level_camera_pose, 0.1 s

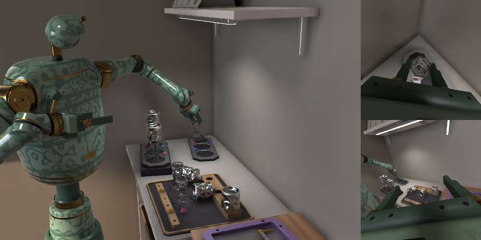R -256 324 1087, 75 9 66, 66 -12 -74, 110. L 71 636 2032, 40 79 46, 76 0 -65, 47. Base. Camera 784, -1 30 95, 100 3 0
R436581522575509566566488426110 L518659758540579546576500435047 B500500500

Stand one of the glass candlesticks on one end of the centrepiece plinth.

L521659761540579546576500435037
